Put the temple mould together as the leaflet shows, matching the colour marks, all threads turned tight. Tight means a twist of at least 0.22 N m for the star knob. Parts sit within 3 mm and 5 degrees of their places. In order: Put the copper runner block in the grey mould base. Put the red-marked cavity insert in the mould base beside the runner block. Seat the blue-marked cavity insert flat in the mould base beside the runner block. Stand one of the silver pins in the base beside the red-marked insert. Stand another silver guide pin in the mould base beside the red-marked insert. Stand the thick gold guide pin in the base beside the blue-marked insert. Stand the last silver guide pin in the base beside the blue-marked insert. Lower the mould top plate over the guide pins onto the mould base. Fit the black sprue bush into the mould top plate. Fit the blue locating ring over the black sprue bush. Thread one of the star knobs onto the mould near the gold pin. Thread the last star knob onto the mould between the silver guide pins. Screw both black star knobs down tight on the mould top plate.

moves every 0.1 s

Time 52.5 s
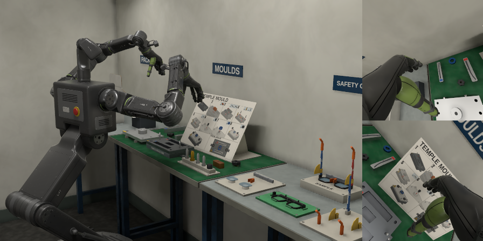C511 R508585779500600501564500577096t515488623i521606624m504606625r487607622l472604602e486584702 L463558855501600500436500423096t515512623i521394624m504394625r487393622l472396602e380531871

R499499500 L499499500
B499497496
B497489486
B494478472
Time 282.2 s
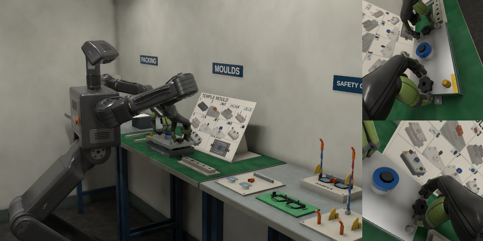C511 R496628766500600503575498567046t515515624i524578625m506576625r490540566l479539559e502553681 L470626806501600498415501552046t515484625i524423626m507423626r490460566l478461560e389572864

R500500499500464500500 L499499499500464501500e501488498
R500501500500466500500e496499478 L500499500500465500500
R500500499500468500500e494491486 L501499500500467500500
R500499499500469500500t500502500 L501498499500469500500
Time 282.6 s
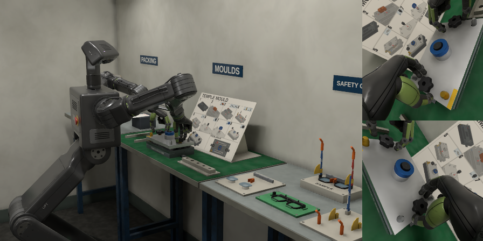C511 R496629765499600502532498595047t515515624i524578625m506577625r490540566l479539559e501553671 L470626806501600498400501504046t515484625i524423626m507423626r490460566l478461560e391568863

R500499500500470500500 L500499499500470500500
R500499500500471499500e504514493 L500499500500471501500
R500499499500472499500e509531491 L499499500500471501500
R500499499500472499500t498503500e511542493 L500499499501472501500
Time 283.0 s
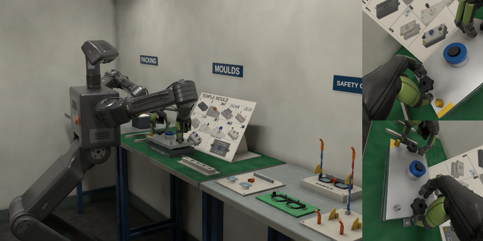C511 R496628766500600502490498600047t516515624i524578625m506577625r490540566l479539559e502558668 L470626806501600498408500460046t515484625i524423626m507423626r490460566l478461560e402565861

R499499499500468499500e511549500 L500499499501469501500
R499499498500462499500e510552509 L499499500500463501500
R499499498501459500500t499501500i500495500m500495500 L499499500500460501500t500495500i500506500m500506500
R499500499501462500500t500499500i500490500 L499499500500463500500e535494479
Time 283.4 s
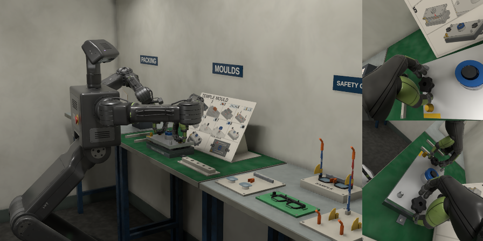C511 R496628765499600503439497579043t514517624i524575625m506575625r490540566l479539559e507578671 L471626806501600498442499418041t515482625i524426626m507425626r490460566l478461560e419561854

R499499500501469499500m500495500 L499499499500470500500t500495500i500506500m500506500e525491482
R498498500500483499500i500496500m500495500 L499499500501483501500t500495500i500505500m500506500
R499498500500496499500i500502500m500495500 L499499500501496500500t500495500e504494495
R500499499500512500500t501504500i500499500m500499500 L499499499500512500500t500497499i499503499m500502499e490493504
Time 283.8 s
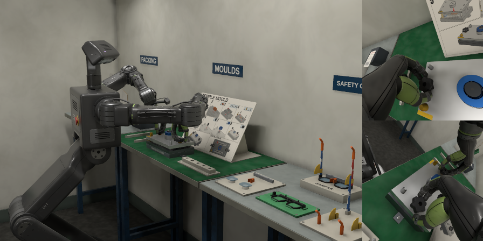C511 R496629766499600503425498567039t514516624i524571625m506569625r490540566l479539559e507581677 L471626806501600499458500409033t515479625i524431626m507430626r490460566l478461560e426558849

R499500499500525500500t501511499i499495499m500498499r500500498l500500499 L499499499499525500500t501490498i499505498m499503498r500499498l501499498
R499499500500533500500t501517497i499491498m500495498r500500497l501500497e496488479 L499499499499533500500t501484496i499508498m499507497r500500497
R499499501500538500500e494475478 L499499499500538499500t501483496i499509498m500508497l501499497
R499499501500539501500t503514497i499492498r500500497 L499499499500539499500t500483496i499510498m500509497r500500497
